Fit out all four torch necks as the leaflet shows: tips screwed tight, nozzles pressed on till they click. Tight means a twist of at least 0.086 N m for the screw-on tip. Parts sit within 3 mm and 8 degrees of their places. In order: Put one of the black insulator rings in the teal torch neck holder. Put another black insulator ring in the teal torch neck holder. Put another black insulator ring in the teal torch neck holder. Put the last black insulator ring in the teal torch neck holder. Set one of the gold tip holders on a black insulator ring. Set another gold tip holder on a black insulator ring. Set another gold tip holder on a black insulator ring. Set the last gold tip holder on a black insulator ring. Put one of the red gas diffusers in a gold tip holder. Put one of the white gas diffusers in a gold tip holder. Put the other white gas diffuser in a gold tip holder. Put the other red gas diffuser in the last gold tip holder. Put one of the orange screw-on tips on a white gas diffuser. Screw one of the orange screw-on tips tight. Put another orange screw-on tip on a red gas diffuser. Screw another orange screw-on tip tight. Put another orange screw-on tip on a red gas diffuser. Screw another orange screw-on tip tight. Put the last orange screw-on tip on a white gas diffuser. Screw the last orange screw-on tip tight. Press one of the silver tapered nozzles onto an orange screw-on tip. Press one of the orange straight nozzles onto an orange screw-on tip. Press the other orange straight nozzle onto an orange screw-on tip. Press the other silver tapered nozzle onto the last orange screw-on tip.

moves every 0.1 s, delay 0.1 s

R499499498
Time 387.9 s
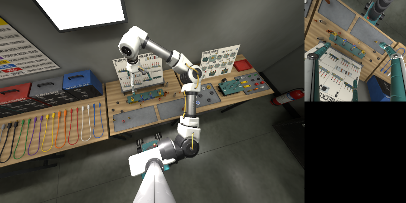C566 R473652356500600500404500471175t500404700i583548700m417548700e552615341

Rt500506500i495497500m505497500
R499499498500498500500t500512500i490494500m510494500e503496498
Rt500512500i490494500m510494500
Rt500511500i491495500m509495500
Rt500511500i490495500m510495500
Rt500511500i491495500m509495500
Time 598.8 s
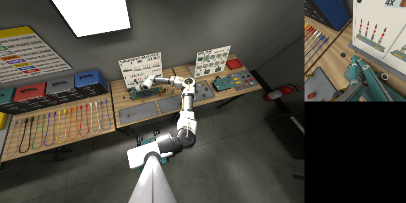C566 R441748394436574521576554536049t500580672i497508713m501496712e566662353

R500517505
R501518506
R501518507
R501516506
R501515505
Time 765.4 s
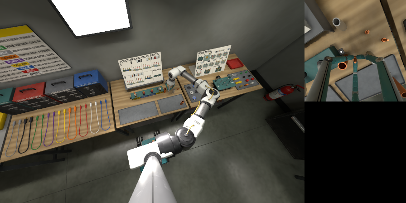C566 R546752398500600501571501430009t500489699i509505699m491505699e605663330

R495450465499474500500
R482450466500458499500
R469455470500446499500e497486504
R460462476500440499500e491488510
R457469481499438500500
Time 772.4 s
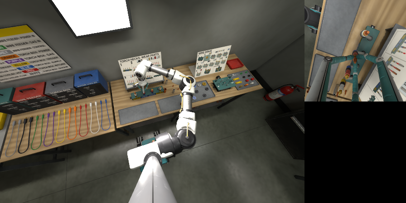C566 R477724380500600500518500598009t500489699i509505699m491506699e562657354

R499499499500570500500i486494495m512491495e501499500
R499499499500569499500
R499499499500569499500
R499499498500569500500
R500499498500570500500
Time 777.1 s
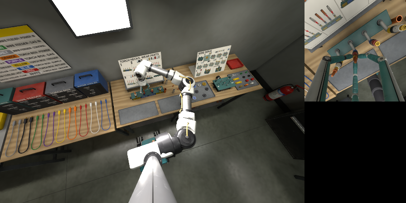C566 R477725380500600500585500448020t500483700i515509700m486508699e561659354

R500499499500432501500e502497500
R499499498500432500500
R499499498501432500500
R499499498500432500500
R500499499500432500500
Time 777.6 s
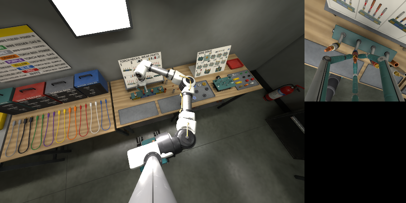C566 R477725380500600500591500542020t500483700i515509700m486508699e562657354

R500498499500433500500
R499498499500433500500
R499498499500432500500
R499499499500432500500
R499499499500432500500
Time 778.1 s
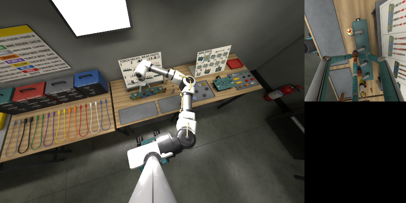C566 R477724380500600500525500597020t500483700i515509700m486508699e562657354

R499499498500432500500
R499499498500436500500
R499499498500442500500
R500499499500455500500t500506500i496497500m504498500
R500499499500472500500
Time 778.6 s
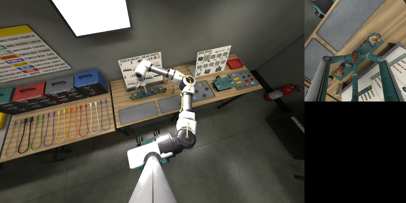C566 R477724380500600500438500579020t500484700i514508700m486508699e562656354

R500499499500486500500t500506500i496497500m504498500
Rt500501499i495498500m500499500
R499499499t500505498i495497498m504497498
Rt500509497i491494496m510495496
Rt500511496i489493494m513494495
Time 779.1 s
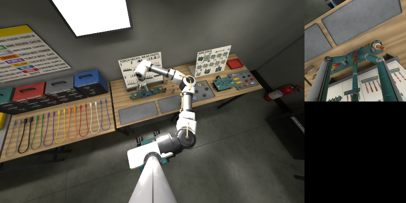C566 R477724380500600500425500566011t500488700i510506700m489506699e562656354

Ri489493495
R499498499500502500500t500510496
R499498499500515500500m511493496
R499498499500531500500t500510497i488493495e501498500
R499498499500548500500i487494495m511492496
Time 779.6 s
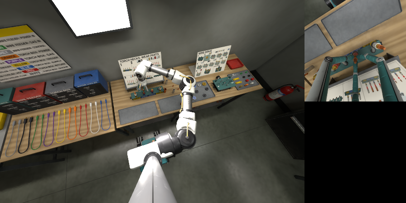C566 R477725380500600500431500572009t500489699i510505699m491506699e562656354

R499498498500559500500t500511497
R499499498500565500500t500511496i486495495m509491495
R499499498500567500500i485495495m510490495
R499499499500568500500
R499498499500568499500
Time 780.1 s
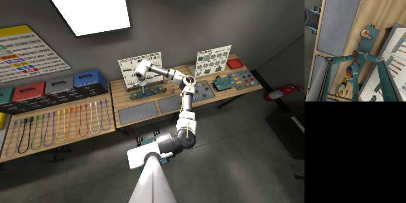C566 R477724379500600500520500598009t500490699i510505699m491506699e562656354

R499498499500568499500
R499498499500568500500
R499499499501568500500
R500499499501568500500
R499499499500568500500
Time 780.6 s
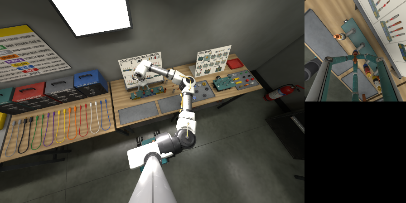C566 R477724380500600500588500547009t500490699i510505699m491506699e562657354

R499498499500568500500e501498500
R500498499500568500500
R500498498500568500500
R499498498500568500500
R499499498500568500500
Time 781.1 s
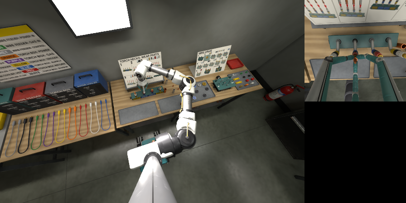C566 R477724380500600500588500452009t500490699i510505699m491506699e562657354

R499499498500568500500
R499499498500568500500
R499498498500568500500
R499498498500568500500
R499498498500568499500t500510497i485495494m510489495
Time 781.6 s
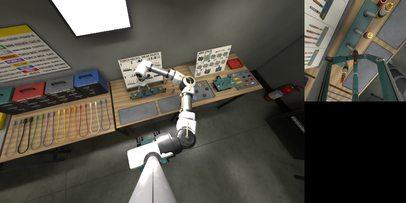C566 R477724379499600500509500400009t500490699i510505699m491506699e562658353

R499499498500568500500
R499499499500568500500
R499499499500568500500
R499498499500568500500
R499498499500567500500
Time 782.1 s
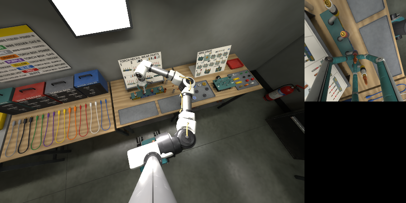C566 R477724380500600500422500437009t500489699i509505699m490505699e561660354

R499498499500561500500
R499499499500553500500t500508497i489496496m508493496
R499499499500537500500t500503499i496498499m503498499
R499498499500521500500t500499500i501500500m499500500
Rt500499500i501501500m499501500
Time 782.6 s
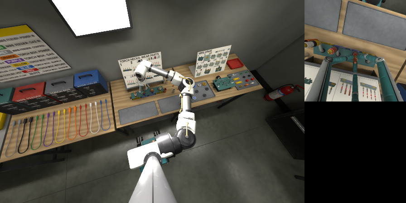C566 R477724380500600500400500509010t500488699i510505699m490506699e561661354

Rt500498500i501502500m498501500
Rt500498500i501502500m498501500
Rt500497500i502502500m497501500
Rt500497500i502501500m498501500
Ri502501500
R500499498500492500500m499501500
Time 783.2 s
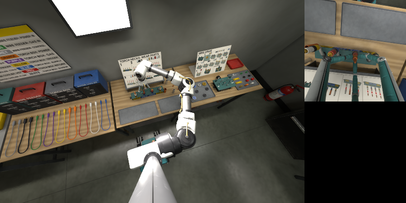C566 R477724380500600500401500513019t500483700i514508700m486507699e561661354

R500499498500477500500
R500499498500459500500e502495500
R499499499500444500500
R499499499500435500500
R499499499500431500500
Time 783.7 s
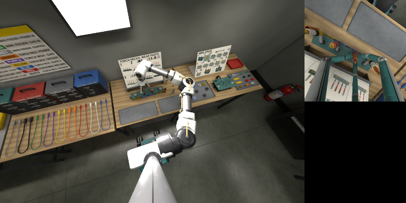C566 R477724380500600500410500457021t500483700i514508700m485508699e561660354

R499499499500430500500
R499499499501430500500
R499499498501430500500
R500499498500429500500
R500499498500429500500
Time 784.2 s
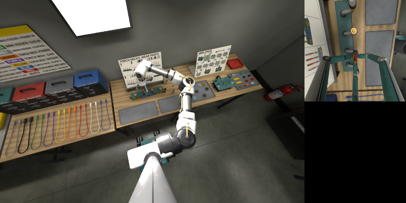C566 R477724380500600500489500401021t500483700i514508700m485508699e562659354

R500499499500429500500
R499499499500430500500
R499498499500430500500
R499498499500430500500
R500499499500429500500
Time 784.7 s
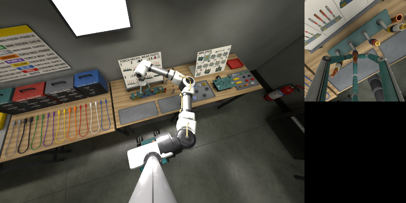C566 R477724380500600500579500439021t500483700i514508700m485508699e561658354

R500499498500429500500
R500499498500429500500
R499499498500430501500
R499499499500430501500e501496500
R499499499500430500500
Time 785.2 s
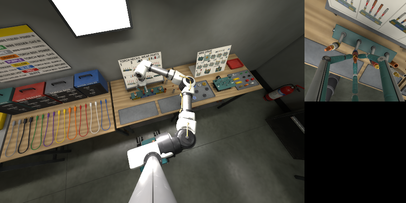C566 R477725380500600499593500536021t500483700i514508700m485508699e562657354

R499498499500430500500
R499498498500429500500
R499499499500429500500
R500499499500433500500
R499499499500440500500
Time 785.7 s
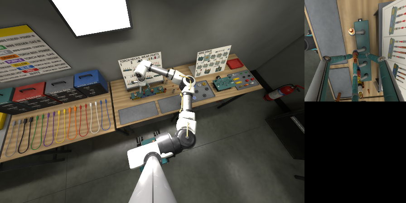C566 R477725380500600500519500598021t500483700i514508700m485508699e561656354

R499499498500454500500t500505500i496497500m504498500
R499499498500471500500
R500499498500486500500t500505500i495497500
R500499499t500505500i495498500m504498500
R500499499500498500500t500501500i499500500
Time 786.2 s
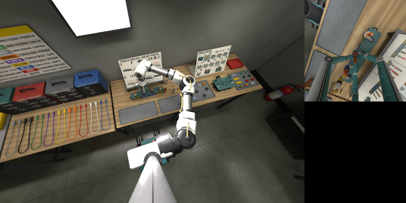C566 R477725380500600500476500597011t500489700i510506700m489506699e562656354

Rt500503499i496498498m503498499
Rt500507497i491494496m507496497
Rt500509496i489493495m509495496
R499499499500503500500t500508497i489494496
R499499499500516500500
R499498499500533500500
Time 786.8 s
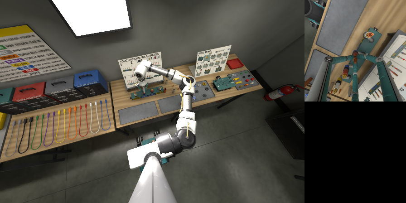C566 R477725380500600499480501598009t500489699i510505699m490506699e562656354

R499498499501550500500
R499498499501561500500
R499499499500567500500
R500499499500570500500t500509497i488494495m509494496
R500499499500571500500t500510497i487493495m511493496e501499500
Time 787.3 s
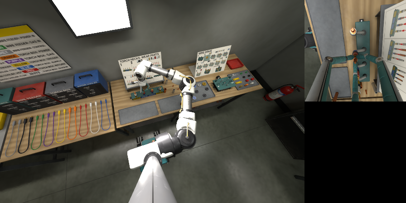C566 R477725380500600500560500580009t500489699i510505699m490506699e562657354

R500498499500571500500t500511496i486492494m512492495
R500498498500570500500
R499498498500570500500
R499499498500570500500
R499499498500571500500
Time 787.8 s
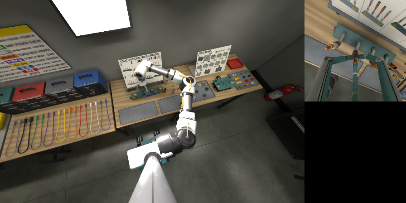C566 R477725380500600500600500501009t500490699i510505699m490506699e562657354

R499498498500571500500
R499498498500571499500
R499499498500570499500
R499499498500570500500
R499498498500570500500
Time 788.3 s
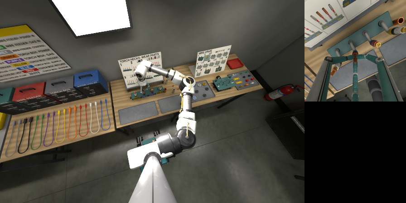C566 R477725379500600500545500411009t500490699i510505699m491506699e562658354

R499498498500571500500
R499498499500571500500i485493494
R499499498500571500500
R499498498500571500500
R499498498500571500500e500500500
